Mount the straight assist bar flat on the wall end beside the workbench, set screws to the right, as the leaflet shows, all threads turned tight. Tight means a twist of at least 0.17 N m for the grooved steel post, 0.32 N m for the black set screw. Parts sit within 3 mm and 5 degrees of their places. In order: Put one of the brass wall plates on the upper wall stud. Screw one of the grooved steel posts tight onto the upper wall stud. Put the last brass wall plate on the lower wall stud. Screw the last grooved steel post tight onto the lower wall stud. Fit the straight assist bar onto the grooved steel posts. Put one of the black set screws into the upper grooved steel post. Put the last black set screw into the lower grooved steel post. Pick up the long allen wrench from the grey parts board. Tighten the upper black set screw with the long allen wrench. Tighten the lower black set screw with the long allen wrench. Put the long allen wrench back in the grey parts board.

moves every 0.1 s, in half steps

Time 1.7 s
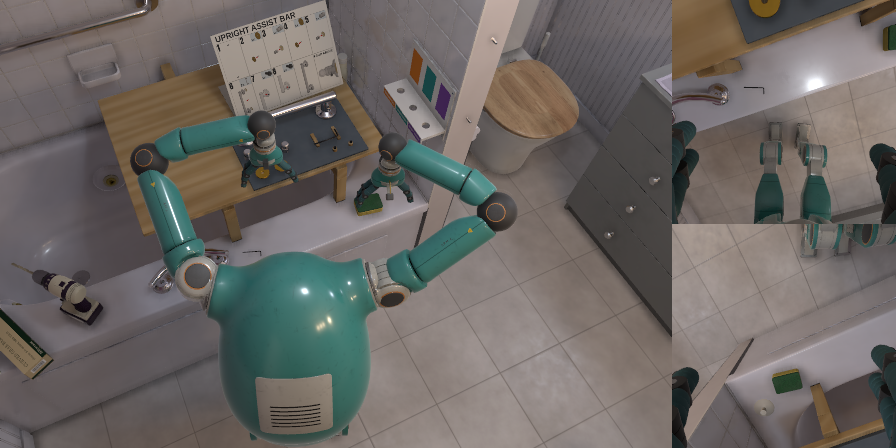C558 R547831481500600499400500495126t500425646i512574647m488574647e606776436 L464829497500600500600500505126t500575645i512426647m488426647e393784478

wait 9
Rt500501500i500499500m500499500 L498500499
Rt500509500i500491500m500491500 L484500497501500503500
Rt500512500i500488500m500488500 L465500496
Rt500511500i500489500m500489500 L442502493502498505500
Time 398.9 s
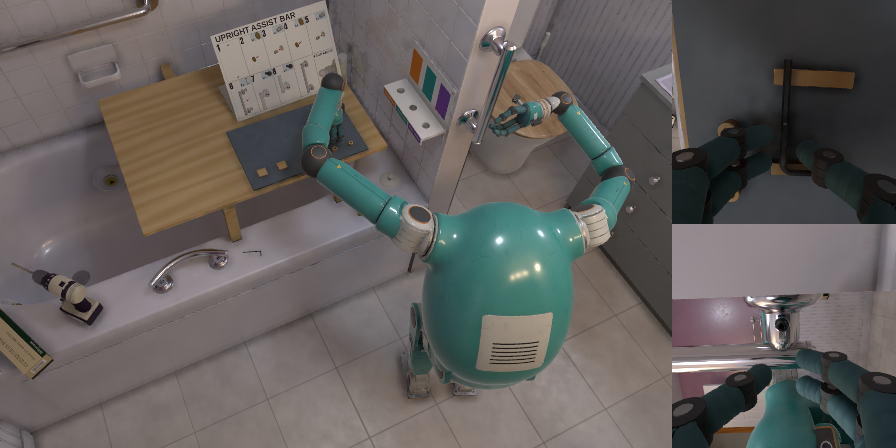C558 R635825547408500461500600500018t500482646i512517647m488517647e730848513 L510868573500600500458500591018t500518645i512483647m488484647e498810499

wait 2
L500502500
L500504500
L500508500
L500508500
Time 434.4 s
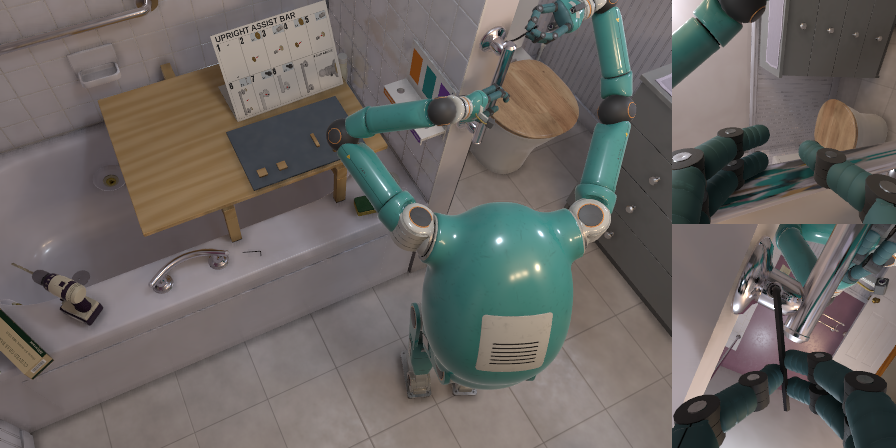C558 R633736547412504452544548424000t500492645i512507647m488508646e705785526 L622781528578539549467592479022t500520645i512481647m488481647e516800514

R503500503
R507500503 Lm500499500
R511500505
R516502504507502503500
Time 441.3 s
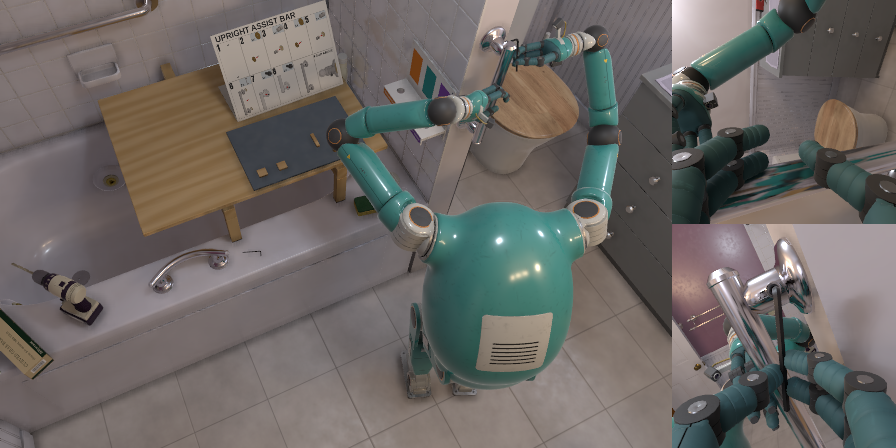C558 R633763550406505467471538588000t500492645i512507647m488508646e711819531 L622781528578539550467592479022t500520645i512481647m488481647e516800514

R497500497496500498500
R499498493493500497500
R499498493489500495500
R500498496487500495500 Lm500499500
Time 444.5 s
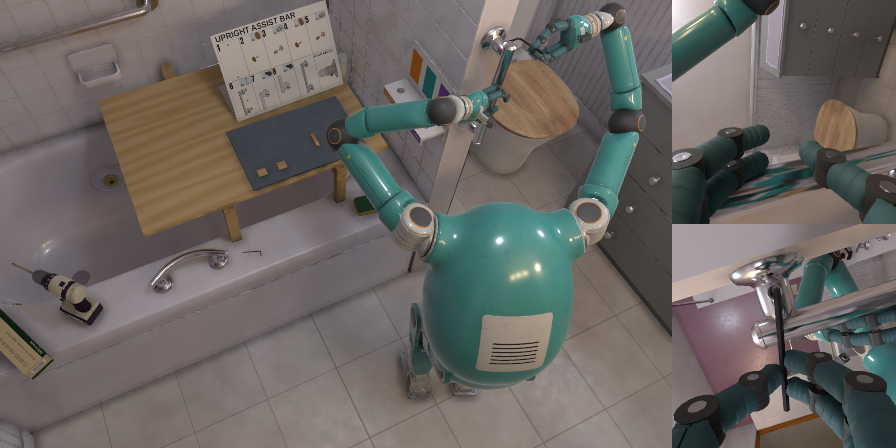C558 R638745542410508457518596480000t500492645i512507647m488508646e716796525 L622781528578539549467592479022t500520645i512481647m488481646e516800514

R499562502611500546500e518568508
R493560517610500548500e504570510
R489554526610498548500e493568512
R483546536611498546500
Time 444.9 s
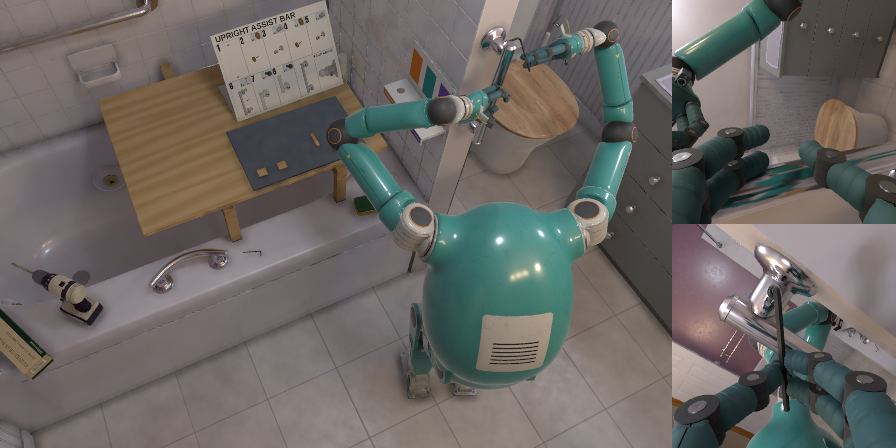C558 R637759546407507465481573566000t500492645i512507647m488508646e718811527 L622781528578539550467592479022t500520645i512481647m488481647e516800514

R479538541603500543500 Lm500499500
R486522529564500529500
Lm500499499
R499500502504500502500
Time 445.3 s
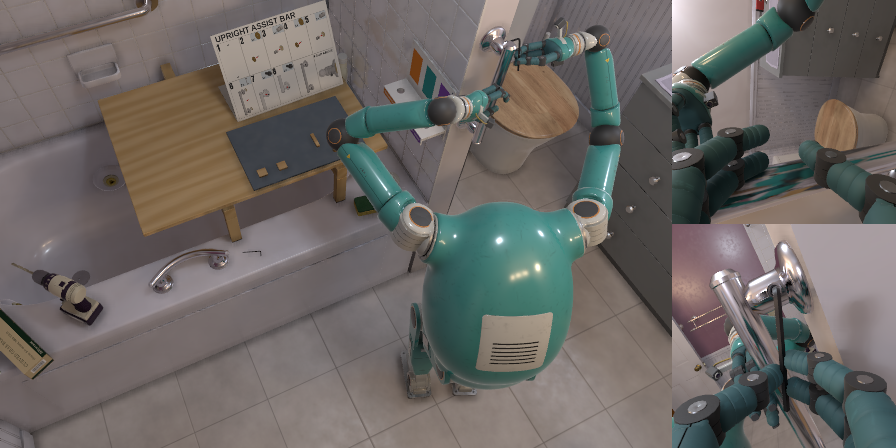C558 R635763550406504467471538588000t500492645i512507647m488508646e713819530 L622781528578539550467592479022t500520645i512481647m488481647e516800514

R499500502
hold
hold
R496500498
R492502499
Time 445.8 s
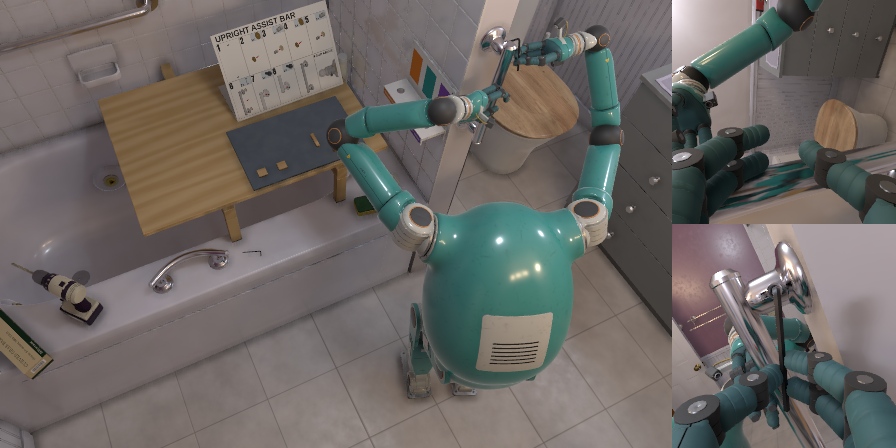C558 R634763550406504467471538588000t500492645i512507647m488508646e713819530 L622781528578539549467592479022t500520645i512481647m488481646e516800514

R490502498 Lm500499501
R492502499
R495500496497500497500
R498498495493500495500
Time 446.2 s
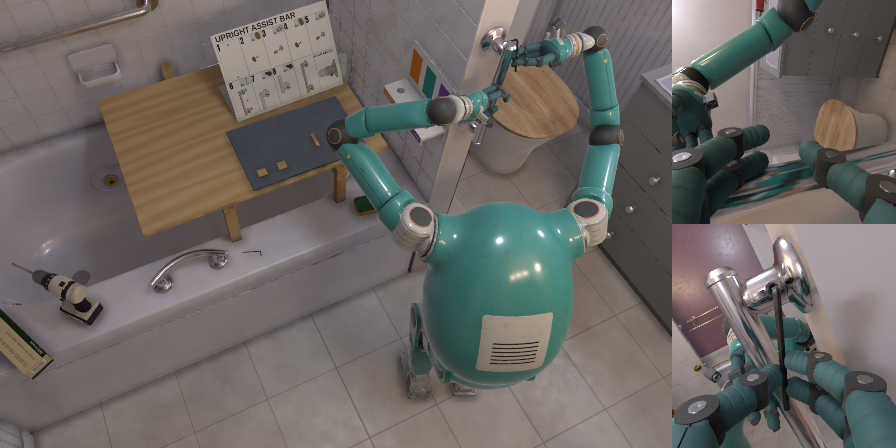C558 R633763549406505467472539588000t500492645i512507647m488508646e712819530 L622781528578539549467592479022t500520645i512481647m488481647e516800514

R500496494489500495500
R500496496487500495500
R500498496487500495500
R502498496489500495500
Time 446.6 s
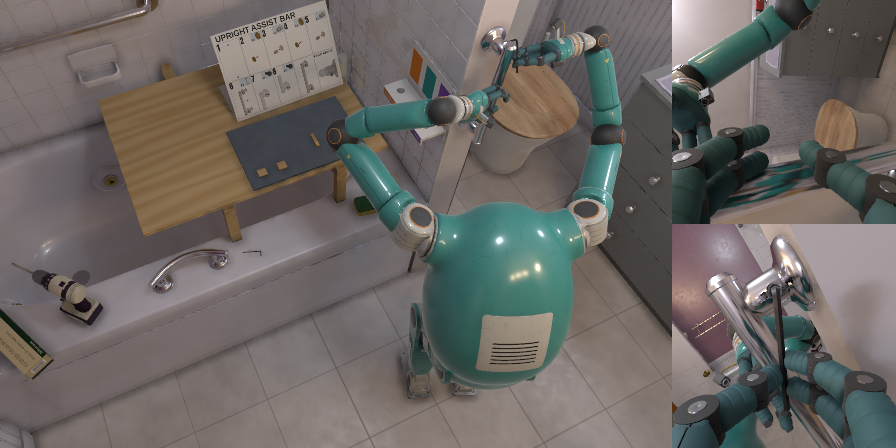C558 R633762548406505467473548583000t500492645i512507647m488508646e713817530 L622781528578539550467592479022t500520645i512481647m488481647e516800514

R501498498493500497500
hold
hold
R506486485462500482500
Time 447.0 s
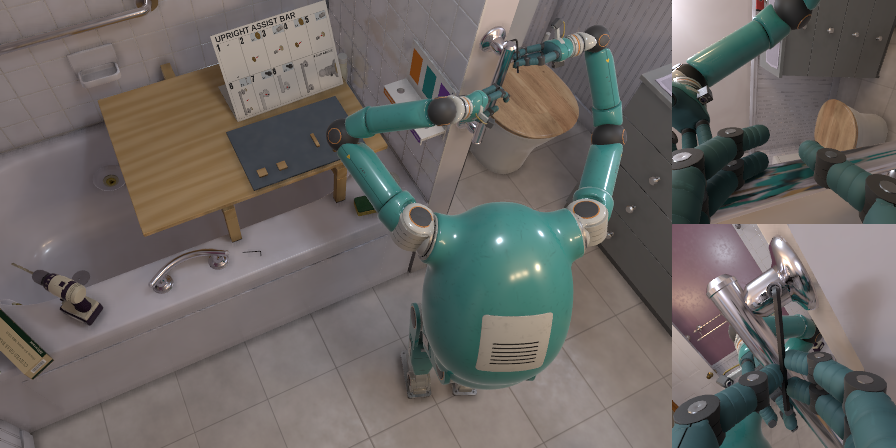C558 R633762547406506466474554581000t500492645i512507646m488508646e714817530 L622781528578539550467592479022t500520645i512481647m488481647e516800514

R512472470423500466500
R512460470409500459500
R509454478406500461500t500528483m500477487
R505450487406500461500
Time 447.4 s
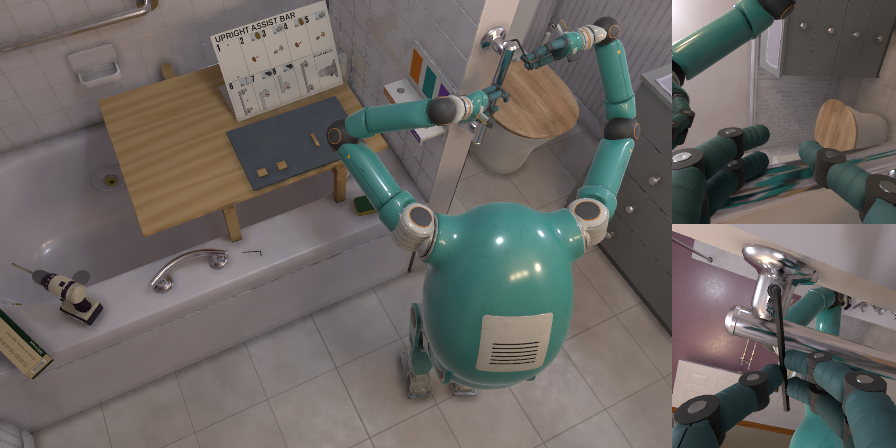C558 R636753541408509461498596527000t500492645i512507647m488508646e718807527 L622781528578539550467592479022t500520645i512481647m488481647e516800514

R502448494407500459500
R498448504407500459500
R493450512407500459500
R489454521406500461500
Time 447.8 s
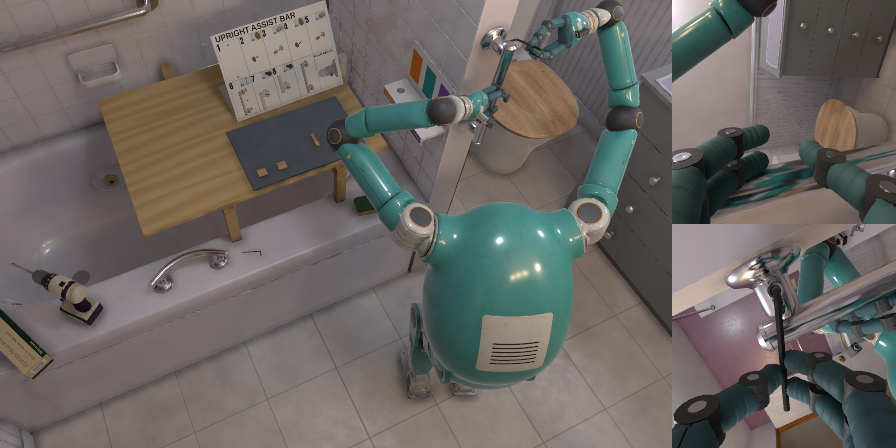C558 R636743542411508455524592468000t500492645i512507647m488508646e714794526 L622781528578539550467592479022t500520645i512481647m488481647e516800514

R488458528410500462500
R488470528425500466500
R488480523445500475500 Lm500500499
R494490515469500487500
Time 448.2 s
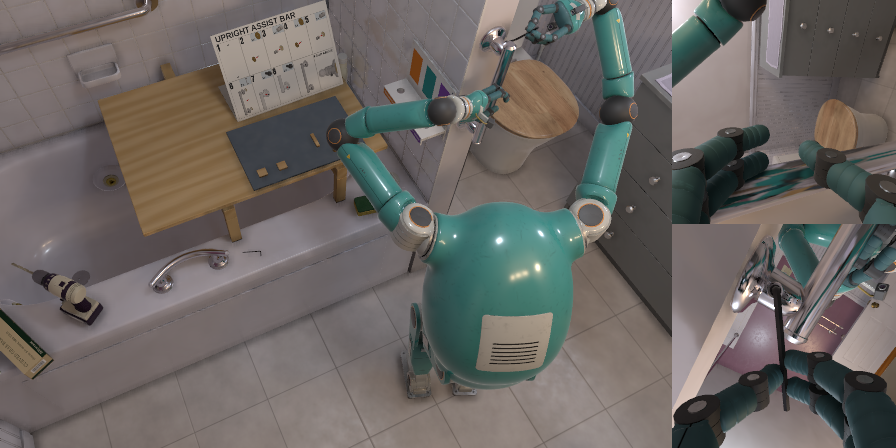C558 R633736547412504452543550425000t500492645i512507647m488508646e706786526 L622781528578539550467592479022t500520645i512481647m488481646e516800514

hold
R503500503
R507500503
R510500506 Lm500499501
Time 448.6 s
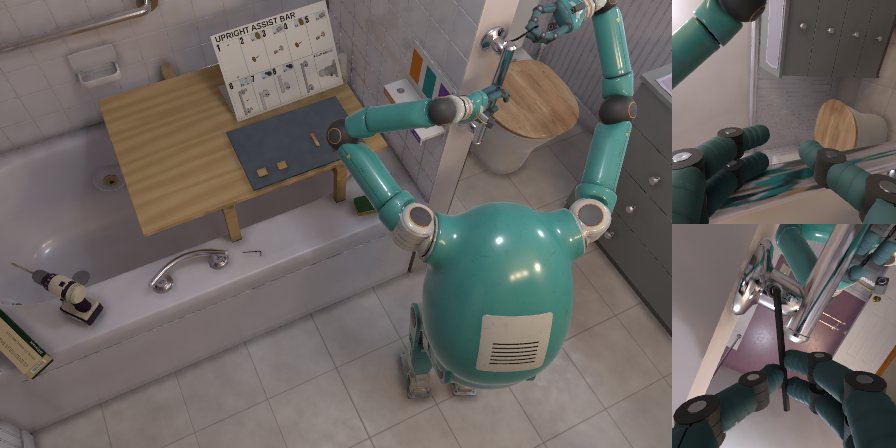C558 R634736548412503452544548424000t500492645i512507647m488508646e705785526 L622781528578539549467592479022t500520645i512481647m488481646e516800514

R516502504507502503500
R516518487546502519500
R516536472586500538500e547538496
R515548469606500547500e555550493
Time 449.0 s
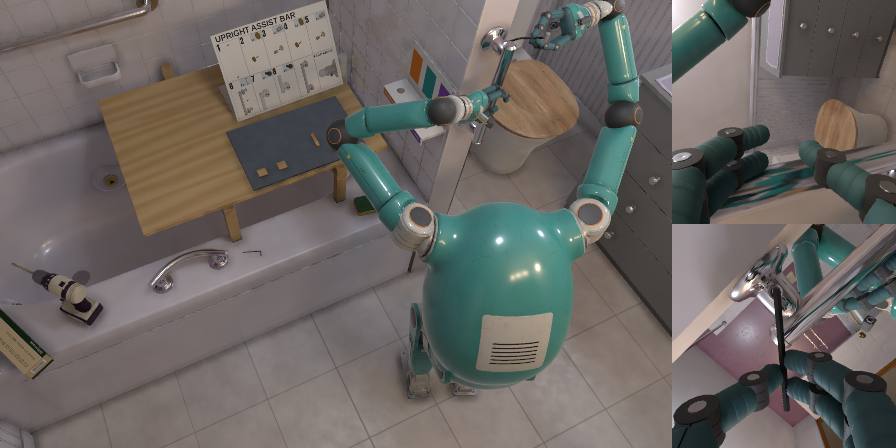C558 R637741544411506455530583452000t500492645i512507647m488508646e711790526 L622781528578539549467592479022t500520645i512481647m488481647e516800514

R509556478610500548500
R504560491611500546500
R498562504611500546500
R494558515610500548500
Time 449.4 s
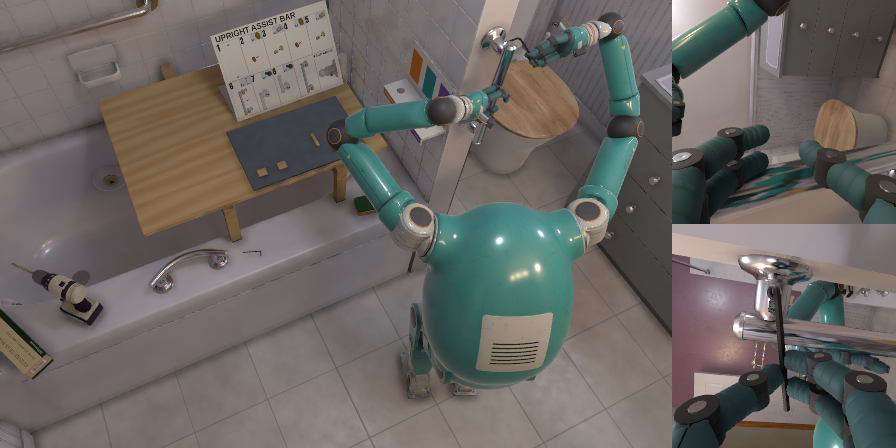C558 R638754543408509462497595531000t500492645i512507647m488508646e719803526 L622781528578539549467592479022t500520645i512481647m488481647e516800514

R487554525610498548500
R482546538610498548500
R480538542603500543500
R486522529565500527500
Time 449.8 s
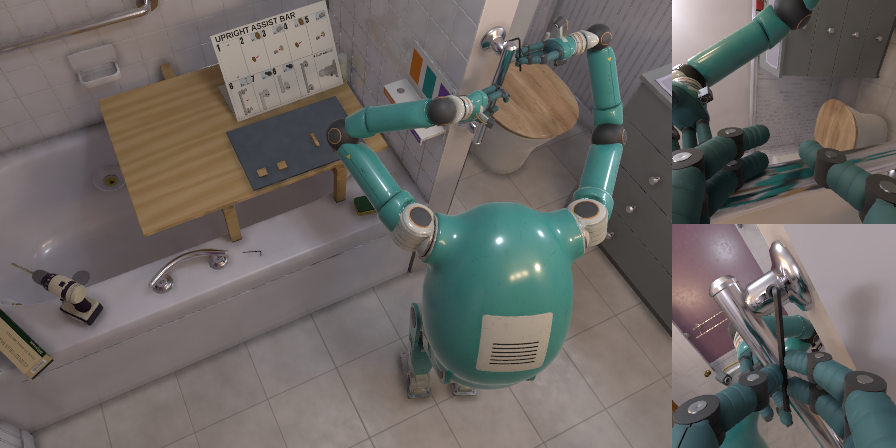C558 R635763550406505467472542586000t500492645i512507647m488508646e714817530 L622781528578539549467592479022t500520645i512481647m488481647e516800514

hold
R499500502504500502500
hold
hold
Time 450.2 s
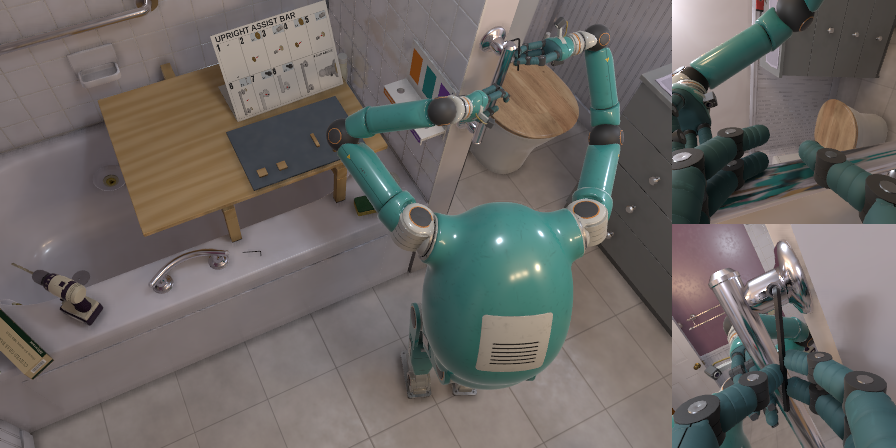C558 R634763550406505467471538588000t500492645i512507647m488508646e712818530 L622781528578539550467592479022t500520645i512481647m488481647e516800514

R496500498
R493500497
R490502498
R492502499
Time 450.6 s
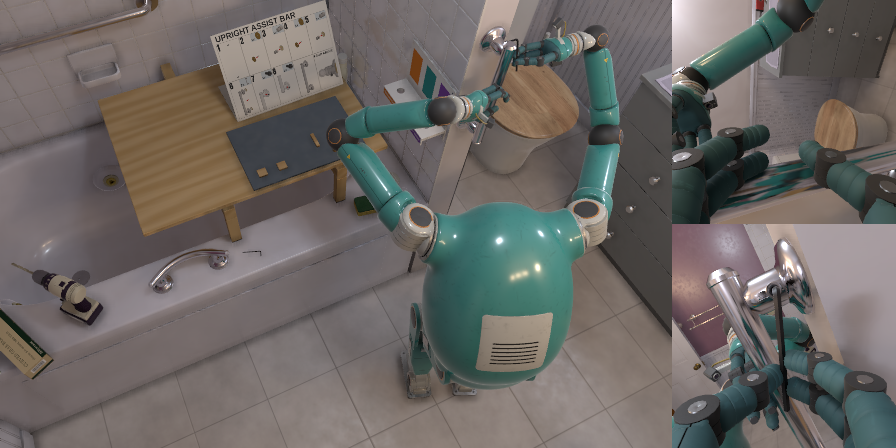C558 R633763550406505467471538588000t500492645i512507647m488508646e712818530 L622781528578539550467592479022t500520645i512481647m488481647e516800514

R496500498496500498500
R498498495493500497500
R499498493489500495500
R500498496487500495500
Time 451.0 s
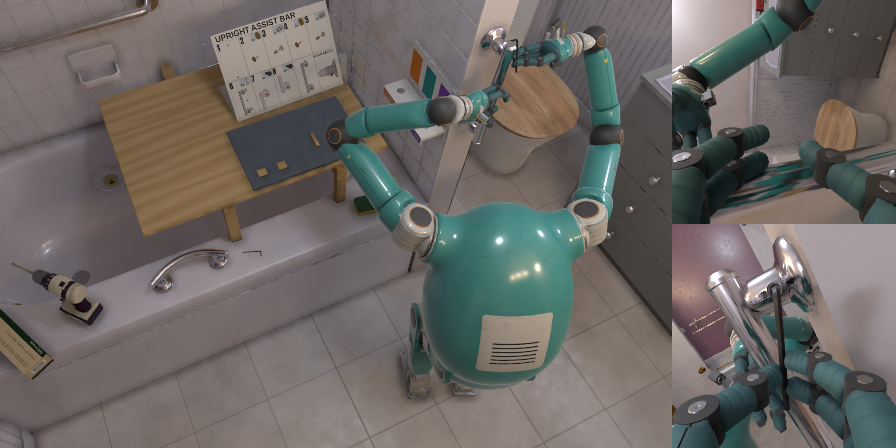C558 R633763548406505467472544585000t500492645i512507647m488508646e712818530 L622781528578539550467592479022t500520645i512481647m488481647e516800514

R502496496487500495500
R502496496490500494500
R501498498493500495500
hold
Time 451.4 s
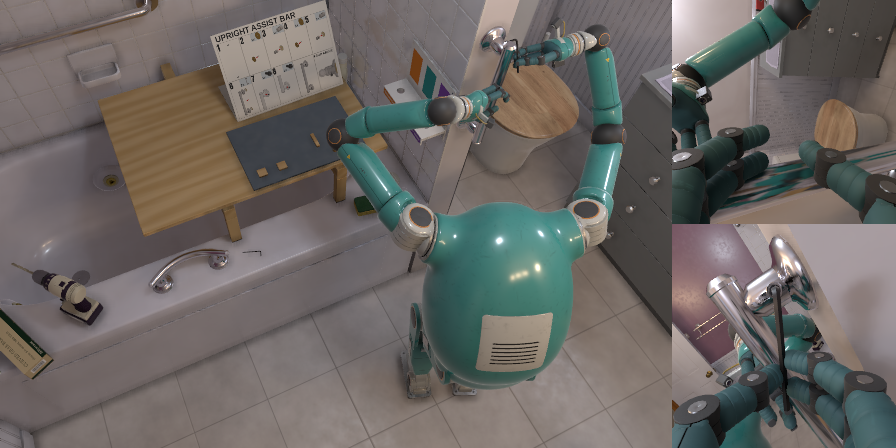C558 R633762548406506466474550582000t500492645i512507647m488508646e713817530 L622781528578539550467592479022t500520645i512481647m488481647e516800514

Lm500500499
Lm500500499
R501498498493500497500 Lm500501500
R504486484461500484500e520478489 Lm500500501
R510472472426500469500
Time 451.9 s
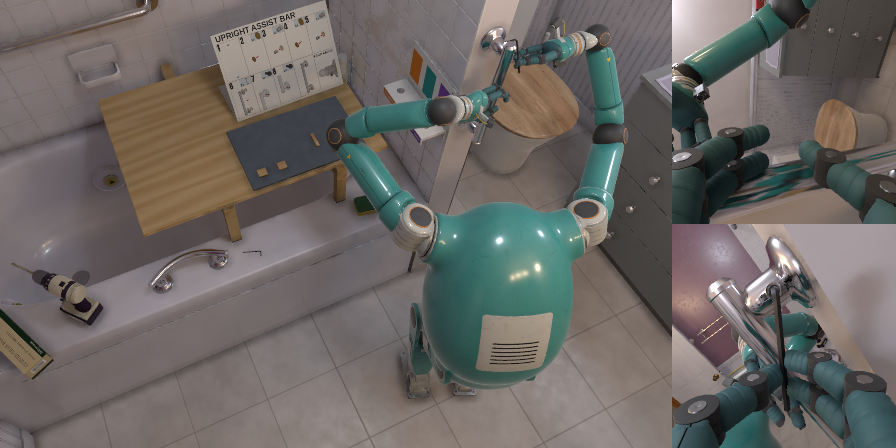C558 R634761546406507465477561576000t500492645i512507647m488508646e715815529 L622781528578539549467592479022t500520645i512481647m488481646e516800514

R512460470410500460500
R509454478407500459500
R505450487409500459500
R502450494408500461500
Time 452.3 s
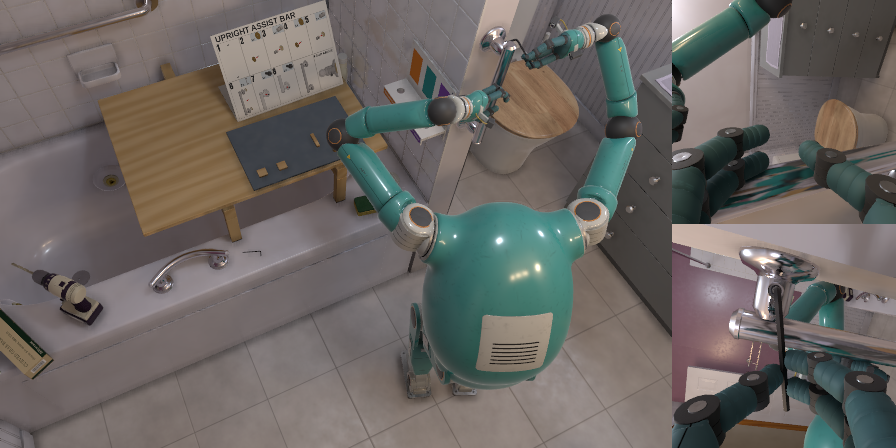C558 R636753541409509461498596527000t500492645i512507647m488508646e717803526 L622781528578539550467592479022t500520645i512481647m488481647e516800514

R497448503406500461500 Lm500499500
R493450512407500459500
R489454521407500459500
R488458528410500460500
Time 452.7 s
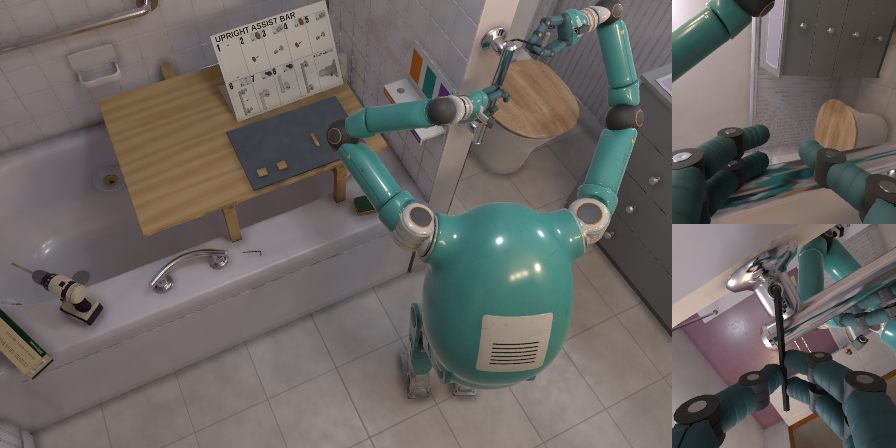C558 R635740543411507454531583453000t500492645i512507647m488508646e712791526 L622781528578539550467592479022t500520645i512481647m488481647e516800514

R488468528424500468500
R490480524443500476500
R494490515469500487500
R498496506
